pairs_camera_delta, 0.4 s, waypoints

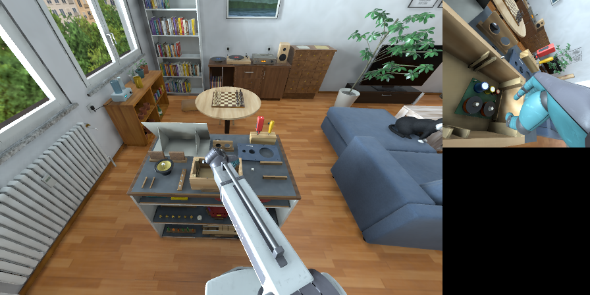R 64 128 943, 32 78 54, 41 -63 66, 15, tips 16 24 121, 16 72 123, 6 36 86, -9 31 78, -18 32 70. Base. Camera 879, 0 -73 -69

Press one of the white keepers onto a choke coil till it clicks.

position x=+46 y=-52 z=-10 rotation rx=+2.8 ry=+3.1 rz=+10.6 grip=+2 thumb thumb_x=+0 thumb_y=-1 thumb_z=+1 index index_x=+0 index_y=+0 index_z=+0 middle middle_x=+0 middle_y=+0 middle_z=+1 ring ring_x=+0 ring_y=+0 ring_z=+0 little little_x=+0 little_y=+1 little_z=+1
